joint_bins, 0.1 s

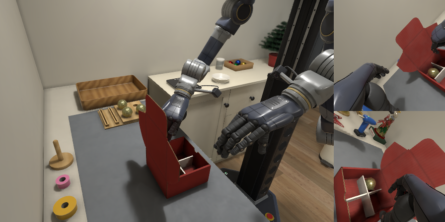R joints 13 31 -57 89 12 -60 8, 529 38 124, 22 -1 -98, 76 63 16, 31, tips 15 15 124, 15 78 125, 6 43 74, -10 41 63, -22 40 58. L joints 60 25 -43 117 36 -83 -16, 489 278 245, 25 -1 -97, -93 26 -25, 96, tips 15 12 123, 21 -106 124, 4 -106 125, -13 -107 122, -28 -104 102. Torso joints 680. Base. Camera 811 503 545, -42 -75 -51, -88 48 3

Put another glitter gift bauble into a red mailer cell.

149 115 129 139 139 129 109 81 128 128 128 128 128 128 128 128 128 128 128 129 129 127 129 128 128 128 128 128 128 128 255 128 128 128 128 128 128 128 128 128 128 128 128 128 128 128 128 128 128 128
